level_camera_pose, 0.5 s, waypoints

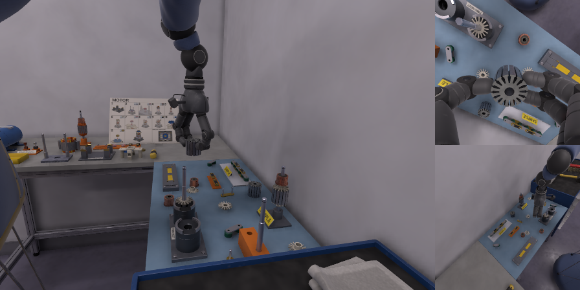R -66 213 707, 0 100 1, -65 0 76, 38, tips 0 -30 158, 15 30 160, -15 31 160. Base. Camera 417, 1 28 96, 100 -4 0
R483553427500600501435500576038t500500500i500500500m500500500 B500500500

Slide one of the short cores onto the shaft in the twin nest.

R485547403500600500434500575023t500523488i500480491m500479491
